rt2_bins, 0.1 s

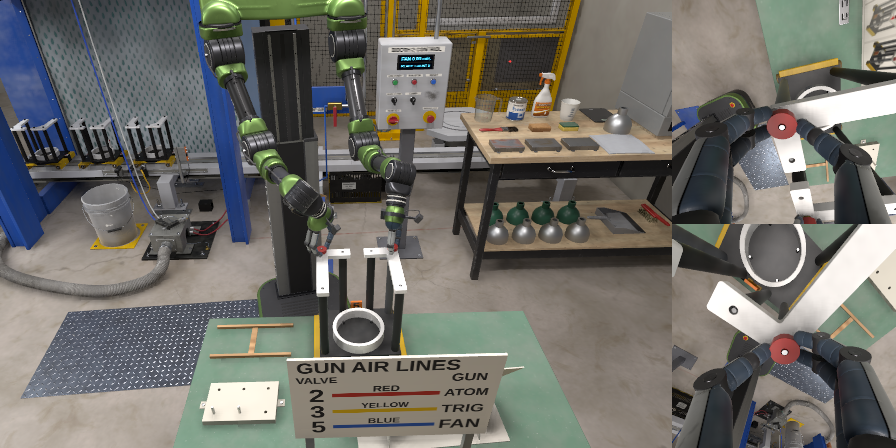R 656 -3 341, 0 0 -100, 55 -84 0, 23, tips 0 -21 144, 12 19 146, -12 19 146. L 700 217 342, -1 0 -100, 88 -47 -1, 24, tips 0 20 145, 12 -21 147, -12 -20 146. Base. Camera 1797 -202 1221, -81 17 -56, 22 98 -2

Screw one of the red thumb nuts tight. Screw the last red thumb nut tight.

0 128 128 128 128 128 85 241 128 129 128 128 127 128 128 127 128 127 128 128 128 128 86 240 128 127 128 128 128 128 128 128 128 128 128 128
